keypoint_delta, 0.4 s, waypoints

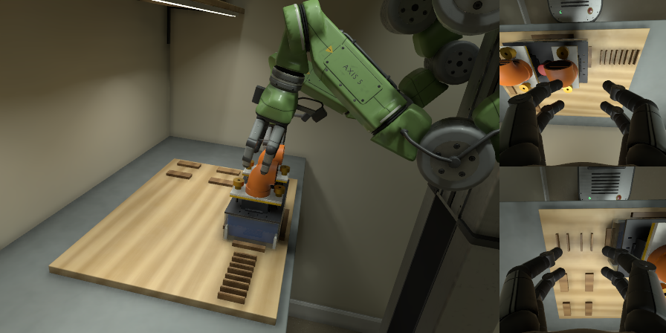R 103 336 923, 0 100 0, -18 0 -98, 59, tips 18 -38 146, 18 37 147, -18 38 146, -18 -37 146. L 46 240 629, -18 98 10, -24 5 -97, 59, tips 19 37 146, 18 -38 147, -18 -38 146, -18 37 146. Base. Camera 473, 4 39 92, 100 -10 0

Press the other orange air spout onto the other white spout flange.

R500500499500500497502500505t500500500i500500500m500500500r500499500 L489515442502500502499501494t500500500i500499499m500500500r500500500 B500500500
